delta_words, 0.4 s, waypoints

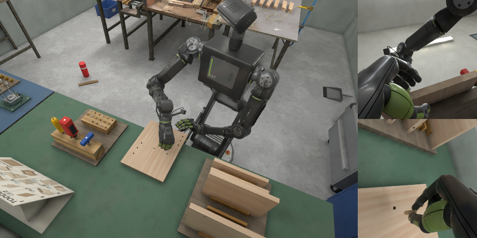R -22 897 547, -24 96 -10, 36 -1 -93, 0, tips 15 38 125, 16 56 126, 6 44 67, -10 42 60, -21 40 54. L 46 984 739, -87 -4 -50, 1 100 -9, 42, tips 15 -18 124, 20 -76 125, 4 -76 125, -12 -76 122, -27 -78 109. Base. Camera 1778, 4 77 64, 100 -6 0

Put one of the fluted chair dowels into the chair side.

R right 14 down 20 near 8 tipaway 0t501505499i501496499m500500500r500500500l500500500 L right 0 close 1t500500500i500500500m500500500r500499500l500500500 B500500500
